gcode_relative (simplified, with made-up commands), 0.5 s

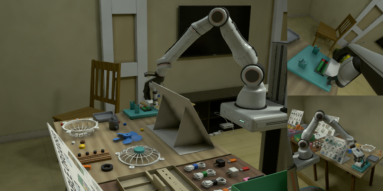R 477 -464 91, 0 -2 -100, 10 -99 2, 76, tips 21 19 177, 34 115 178, 9 116 178, -14 60 80, -31 60 72. Base. Camera 1102 1332 631, -29 -92 -26, -95 31 -1

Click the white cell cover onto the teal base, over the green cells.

G91 G1 X36.1 Y2.0 Z-4.4 A-0.9 B3.0 C-0.6 S59.7
M100 (thumb) 1.9 16.9 -4.5
M100 (index) -1.2 -8.2 -1.1
M100 (middle) -0.8 -8.1 -1.3
M100 (ring) -0.2 1.0 -0.1
